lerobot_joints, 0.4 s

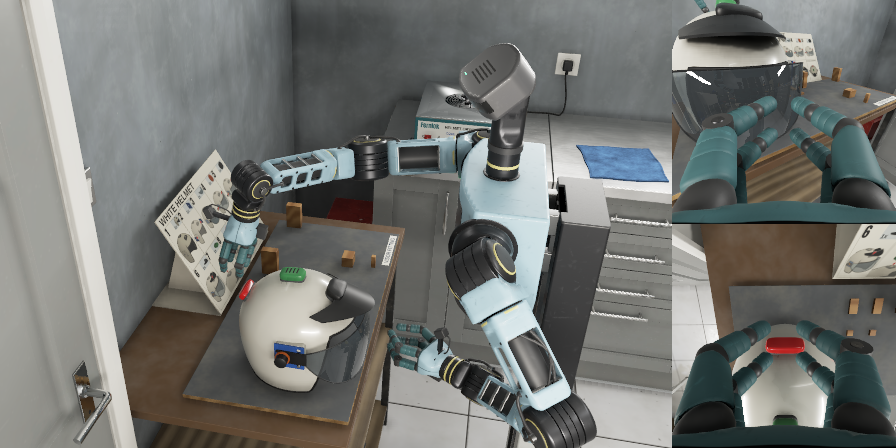R joints 82 -1 -74 55 -116 90 -38, 596 20 271, 23 0 -97, 0 -100 0, 24, tips 19 -20 131, 19 20 131, -19 21 131, -19 -20 131. L joints -44 34 -48 115 -142 -40 -137, 227 26 135, 86 -51 0, -51 -86 0, 13, tips 19 14 131, 19 -15 131, -19 -14 131, -19 14 131. Torso joints 832. Base. Camera 99 1280 1189, 18 -84 -52, -98 -21 1
{"right_j1.pos": 82.2, "right_j2.pos": -0.5, "right_j3.pos": -74.2, "right_j4.pos": 55.0, "right_j5.pos": -116.1, "right_j6.pos": 90.2, "right_j7.pos": -37.5, "right_grip.pos": 21, "right_thumb_x.pos": 19.0, "right_thumb_y.pos": -20.1, "right_thumb_z.pos": 130.7, "right_index_x.pos": 18.6, "right_index_y.pos": 19.6, "right_index_z.pos": 131.1, "right_middle_x.pos": -18.6, "right_middle_y.pos": 20.5, "right_middle_z.pos": 130.9, "right_ring_x.pos": -18.6, "right_ring_y.pos": -19.9, "right_ring_z.pos": 130.8, "left_j1.pos": -43.8, "left_j2.pos": 33.5, "left_j3.pos": -47.6, "left_j4.pos": 114.7, "left_j5.pos": -141.7, "left_j6.pos": -39.9, "left_j7.pos": -136.6, "left_grip.pos": 11, "left_thumb_x.pos": 18.5, "left_thumb_y.pos": 14.3, "left_thumb_z.pos": 131.1, "left_index_x.pos": 18.6, "left_index_y.pos": -14.6, "left_index_z.pos": 131.4, "left_middle_x.pos": -18.6, "left_middle_y.pos": -14.5, "left_middle_z.pos": 131.3, "left_ring_x.pos": -18.6, "left_ring_y.pos": 14.1, "left_ring_z.pos": 130.8, "t1.pos": 831.6, "forward.pos": 0.0, "left.pos": 0.0, "turn_left.pos": 0.0}

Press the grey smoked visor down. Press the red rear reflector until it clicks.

{"right_j1.pos": 84.6, "right_j2.pos": -0.8, "right_j3.pos": -73.0, "right_j4.pos": 54.7, "right_j5.pos": -114.9, "right_j6.pos": 92.5, "right_j7.pos": -37.8, "right_grip.pos": 62, "right_thumb_x.pos": 19.0, "right_thumb_y.pos": -43.4, "right_thumb_z.pos": 130.8, "right_index_x.pos": 18.6, "right_index_y.pos": 42.6, "right_index_z.pos": 131.1, "right_middle_x.pos": -18.6, "right_middle_y.pos": 42.5, "right_middle_z.pos": 130.9, "right_ring_x.pos": -18.6, "right_ring_y.pos": -41.9, "right_ring_z.pos": 130.8, "left_j1.pos": -45.6, "left_j2.pos": 34.5, "left_j3.pos": -49.7, "left_j4.pos": 113.7, "left_j5.pos": -143.0, "left_j6.pos": -43.7, "left_j7.pos": -137.3, "left_grip.pos": 62, "left_thumb_x.pos": 18.5, "left_thumb_y.pos": 43.3, "left_thumb_z.pos": 131.2, "left_index_x.pos": 18.6, "left_index_y.pos": -43.0, "left_index_z.pos": 131.4, "left_middle_x.pos": -18.6, "left_middle_y.pos": -42.9, "left_middle_z.pos": 131.3, "left_ring_x.pos": -18.6, "left_ring_y.pos": 42.9, "left_ring_z.pos": 130.9, "t1.pos": 831.8, "forward.pos": 0.0, "left.pos": 0.0, "turn_left.pos": 0.0}
